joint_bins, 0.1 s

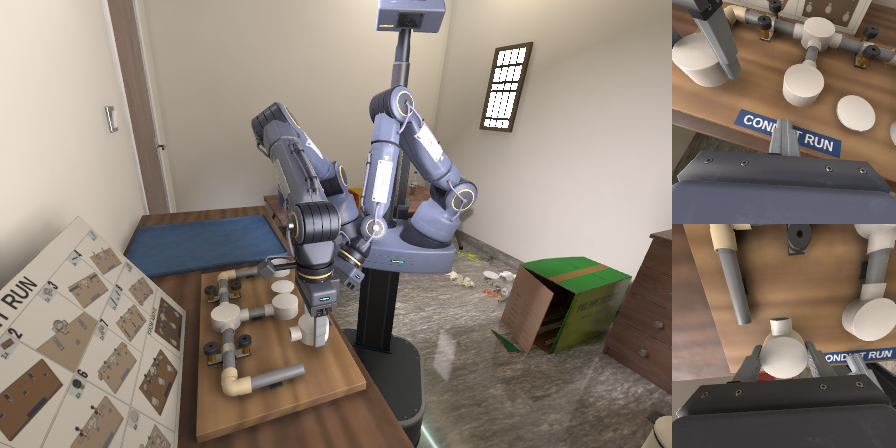R joints -2 56 20 73 -41 65 -89, 569 -94 68, 0 0 -100, -83 -56 0, 59. L joints -64 64 -34 115 -29 -27 37, 442 -123 35, 50 -47 -72, -67 -74 1, 0. Torso joints 533. Base. Camera 1032 40 478, -91 -19 -36, -22 97 4

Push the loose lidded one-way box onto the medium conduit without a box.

123 135 128 117 128 132 128 114 128 128 128 128 128 128 128 0 128 128 128 128
